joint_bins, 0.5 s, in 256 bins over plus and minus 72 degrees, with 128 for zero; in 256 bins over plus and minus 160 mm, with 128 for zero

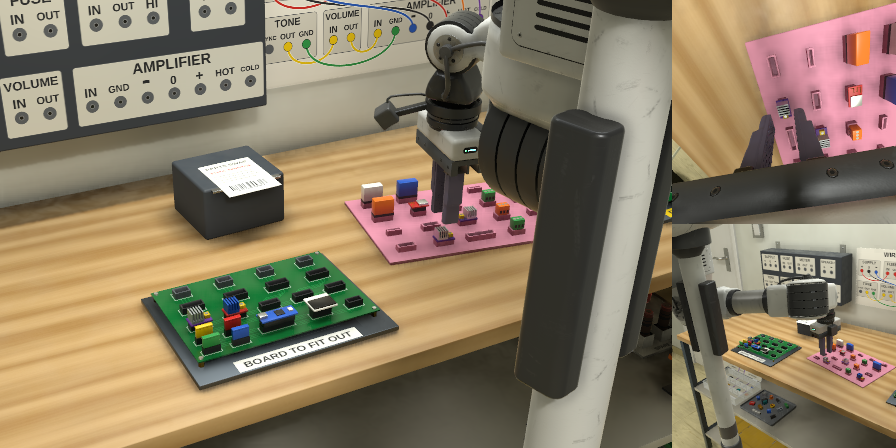R joints 96 99 -103 118 -88 74 -45, 577 -269 58, 0 0 -100, 91 -41 0, 24. Torso joints 610. Base. Camera -144 604 628, 64 -61 -47, -68 -73 2

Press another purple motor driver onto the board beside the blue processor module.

127 125 123 128 122 125 130 55 128 128 128 128
